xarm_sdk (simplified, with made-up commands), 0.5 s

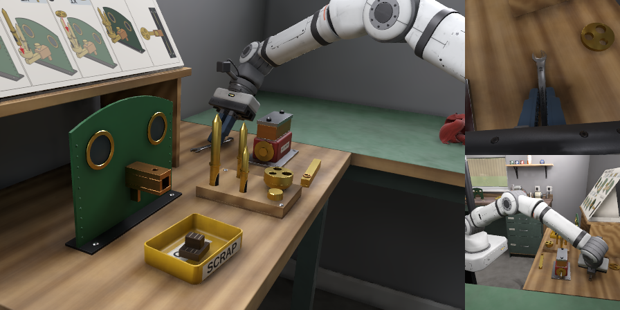R 766 -54 837, 6 62 -79, 99 -10 0, 10. Camera 205 720 1132, 52 -79 -33, -82 -57 6
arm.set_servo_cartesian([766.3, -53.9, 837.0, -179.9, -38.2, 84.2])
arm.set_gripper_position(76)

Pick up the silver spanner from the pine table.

arm.set_servo_cartesian([746.2, -79.4, 917.0, -180.1, -37.9, 90.5])
arm.set_gripper_position(0)
